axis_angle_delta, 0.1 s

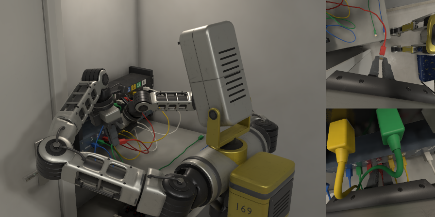R 631 -162 91, 64 8 -76, 12 -99 0, 13. L 385 83 227, -7 -23 -97, -95 30 0, 10. Base. Camera -525 983 832, 58 -73 -37, -78 -63 0

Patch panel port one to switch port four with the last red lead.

right position: 0.9 0.0 0.0; rotation: 0.58 -0.81 -0.03 0.6; gripper: 0.0
left position: 0.1 0.0 -0.1; rotation: -0.26 0.96 -0.06 0.1; gripper: 0.0
base: 0.0 0.0 0.0
